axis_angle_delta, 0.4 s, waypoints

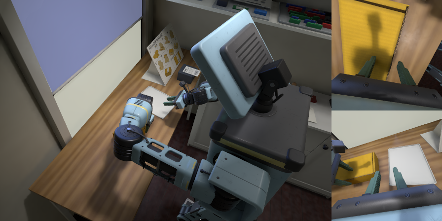R 415 -192 153, 81 8 -58, 8 -100 -2, 34. L 466 -4 78, 8 1 -100, -99 -10 -8, 58. Base. Camera 75 561 987, 28 -61 -74, -86 -50 8

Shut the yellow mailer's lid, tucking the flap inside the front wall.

right position: -1.4 -8.5 -0.4; rotation: -0.96 -0.02 0.27 15.7
left position: 3.0 3.2 4.5; rotation: -0.90 0.38 -0.20 3.7; gripper: 5.0
base: 0.0 0.0 0.0
